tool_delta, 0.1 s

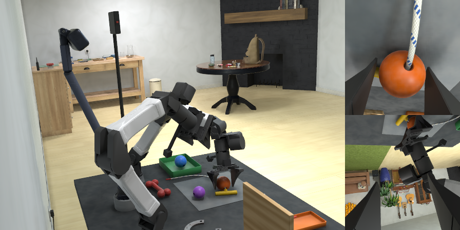R 68 434 1269, 54 65 54, -72 2 69, 74. L 170 681 1451, 7 95 -30, 98 0 22, 75. Camera 704, -2 24 97, 100 6 0

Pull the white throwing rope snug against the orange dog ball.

R500500500500500500500 L500500500500500500499
